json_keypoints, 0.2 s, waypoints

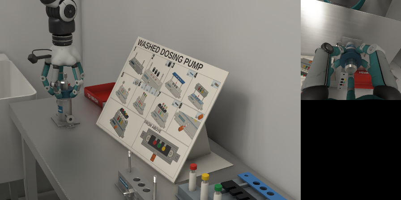R 480 179 102, -1 0 -100, 68 74 0, 53, tips 0 -34 146, 33 -10 146, 20 28 146, -20 28 146, -33 -11 146. Camera 64 -1236 621, 42 84 -35, 90 -44 2
{"arm": {"points": [480.8, 178.2, 221.7, 455.2, 151.9, 101.8, 504.3, 205.2, 101.6], "thumb": [0.0, -34.2, 146.3], "index": [32.5, -9.8, 146.3], "middle": [19.8, 27.8, 145.9], "ring": [-19.9, 28.2, 145.8], "little": [-32.9, -10.5, 146.1]}}

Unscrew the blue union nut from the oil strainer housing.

{"arm": {"points": [480.4, 178.5, 223.3, 471.9, 150.9, 103.3, 488.5, 206.3, 103.3], "thumb": [0.0, -22.1, 141.9], "index": [16.5, -8.5, 140.3], "middle": [11.1, 16.7, 140.2], "ring": [-12.2, 16.2, 140.7], "little": [-17.5, -5.6, 140.1]}}
